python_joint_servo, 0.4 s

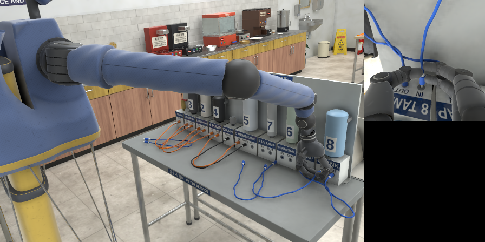R joints 82 55 -106 67 -60 -6 8, 867 -674 41, 16 -13 -98, -9 99 -14, 1, tips 0 -15 159, 15 6 161, -15 11 160. Torso joints 865. Camera -225 -1323 788, 52 77 -36, 81 -59 -8
arm.servo_j([1.431, 0.965, -1.848, 1.178, -1.050, -0.097, 0.140])
arm.gripper.move(0.001)
arm.move_thumb(0.000, -0.015, 0.159)
arm.move_index(0.015, 0.006, 0.161)
arm.move_middle(-0.015, 0.011, 0.160)
torso.move(0.865)

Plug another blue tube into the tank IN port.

arm.servo_j([1.430, 0.967, -1.848, 1.177, -1.049, -0.096, 0.138])
arm.gripper.move(0.000)
arm.move_thumb(0.000, -0.010, 0.157)
arm.move_index(0.015, 0.001, 0.158)
arm.move_middle(-0.015, 0.008, 0.159)
